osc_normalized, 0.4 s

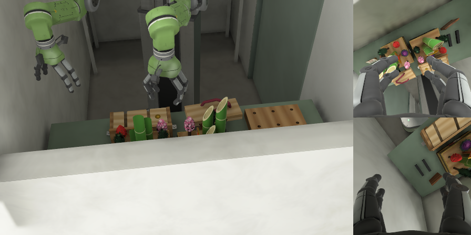R 564 -153 305, 0 0 -100, 14 99 0, 126, tips 18 -74 147, 18 74 147, -18 74 147, -18 -74 147. L 582 267 370, 0 -1 -100, 2 -100 1, 60, tips 19 38 146, 18 -38 147, -18 -38 147, -18 37 147. Base. Camera 1433 644 1188, -66 -27 -70, -35 94 -3

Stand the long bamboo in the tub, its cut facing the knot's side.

[0.000, 0.003, 0.000, 0.000, 0.000, 0.000, -1.00, 0.000, 0.000, 0.000, 0.000, 0.000, 0.000, 0.000, 0.000, 0.000, 0.000, 0.000, 0.000, -0.056, 0.171, 0.043, 0.004, -0.009, 0.082, 0.05, 0.000, 0.000, 0.000, 0.000, 0.000, 0.000, 0.000, 0.000, 0.000, 0.000, 0.000, 0.000, 0.000, 0.000, 0.000]
